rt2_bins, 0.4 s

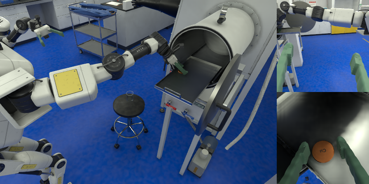R 880 -614 1182, 53 -48 -70, -67 -74 0, 60. L 446 132 1309, -10 -99 -7, -97 11 -20, 124. Camera -61 -966 1788, 61 46 -65, 62 -78 3

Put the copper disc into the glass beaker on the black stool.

0 127 128 128 128 128 128 175 128 128 128 128 128 128 0
